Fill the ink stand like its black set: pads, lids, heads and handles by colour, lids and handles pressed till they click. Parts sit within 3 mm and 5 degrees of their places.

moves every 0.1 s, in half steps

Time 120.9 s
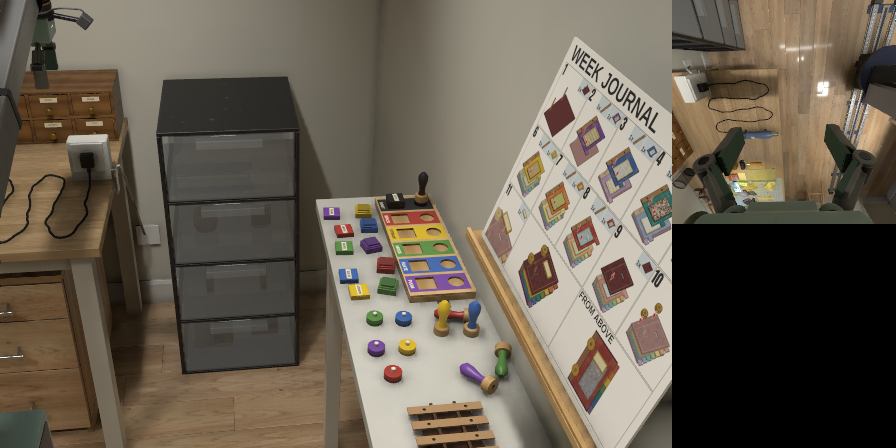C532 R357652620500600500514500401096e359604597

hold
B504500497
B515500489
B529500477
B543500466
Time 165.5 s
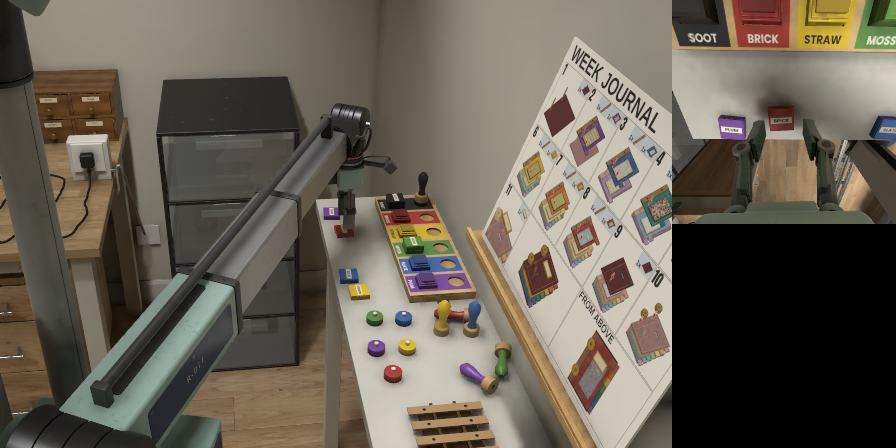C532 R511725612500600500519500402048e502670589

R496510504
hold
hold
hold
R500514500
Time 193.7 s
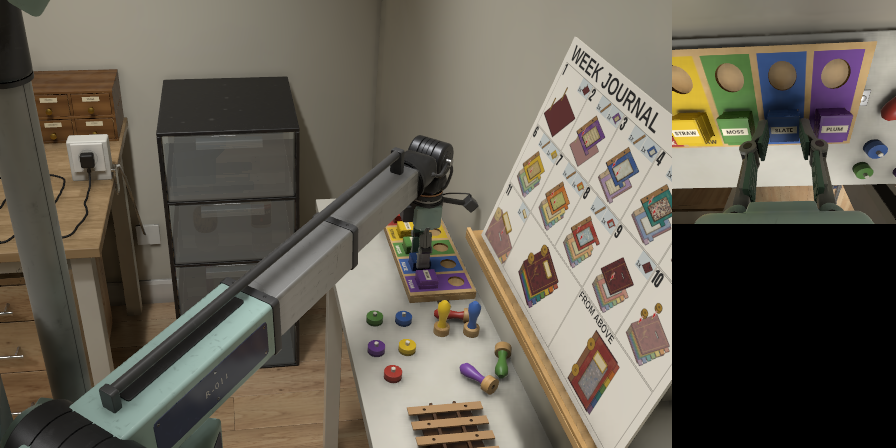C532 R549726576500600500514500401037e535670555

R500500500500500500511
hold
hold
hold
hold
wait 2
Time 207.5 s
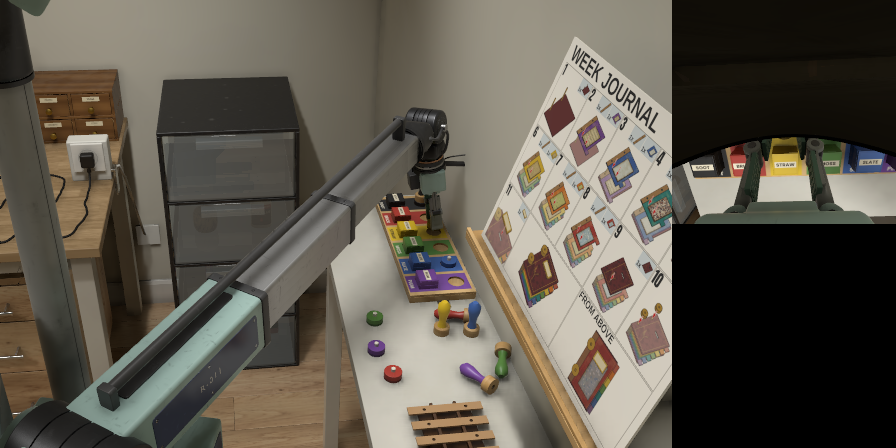C532 R560723608517598502513500401030e537668585

hold
R500506500
R502512502
R502518502
R502518502
R502518500
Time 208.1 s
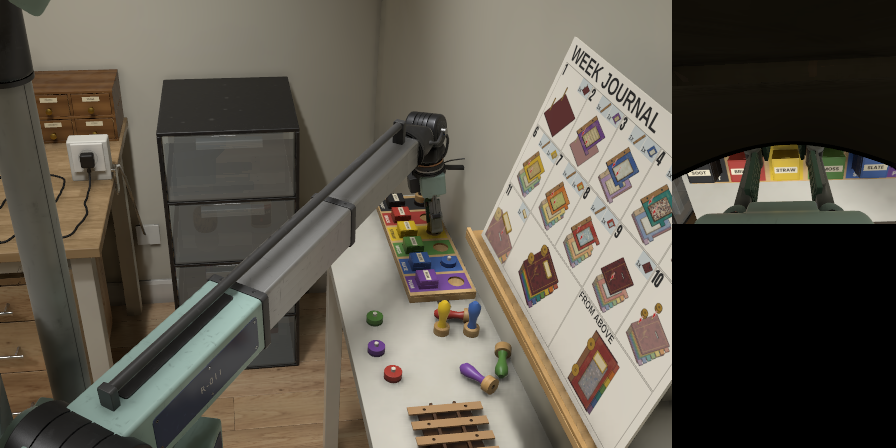C532 R560725608517598502513500401030e538670585

R500516500
R500512500
hold
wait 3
R500502500500500500511
R500500500
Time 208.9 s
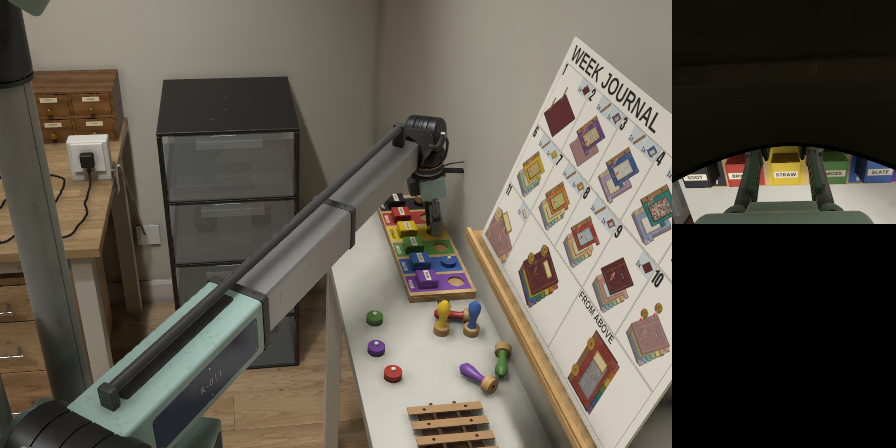C532 R560727608517598503513500401030e538672585

hold
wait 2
R500498500
hold
hold
R496482492
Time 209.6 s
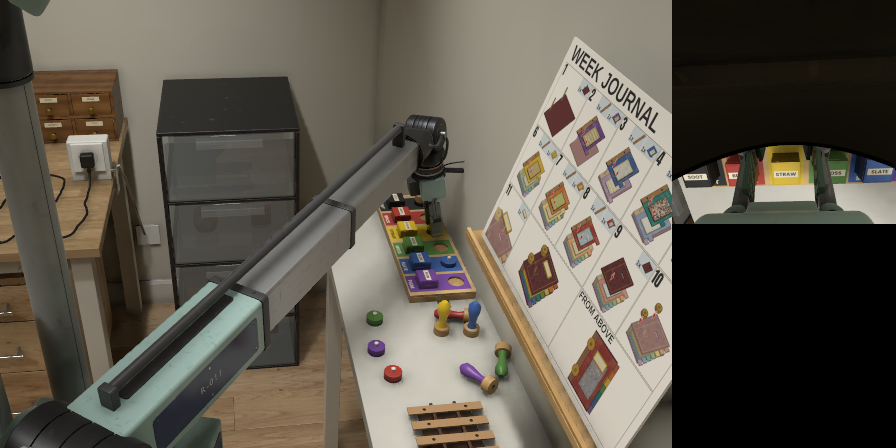C532 R560727608517598503513500401041e538672585

R490468480
R477456452
R465456424500500500503
R451466397
R441476379
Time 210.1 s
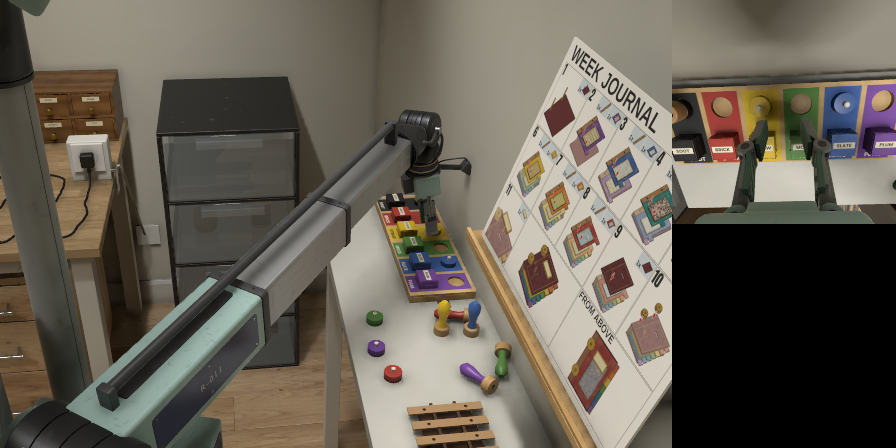C532 R555720599517598503513500401041e533666576

R437486369
R434490367
R434496365
R434500365
R432504365
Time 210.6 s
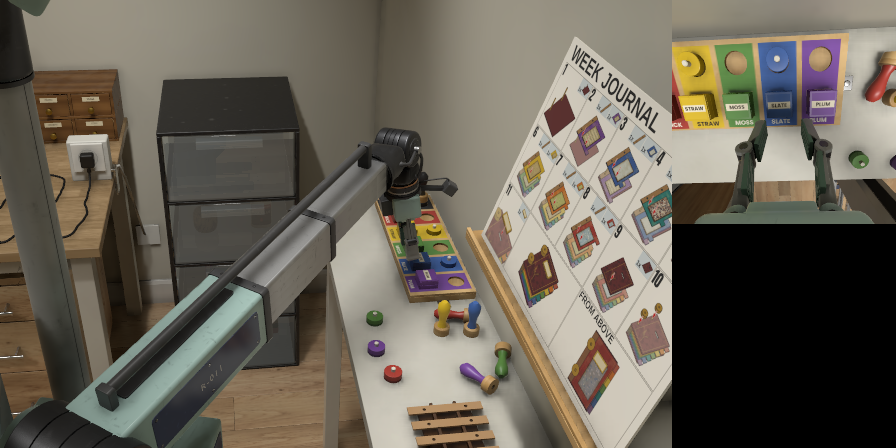C532 R543718573517598503514500401044e520664550

R432508365
R432510367
R433514369
R437516377
R443516389
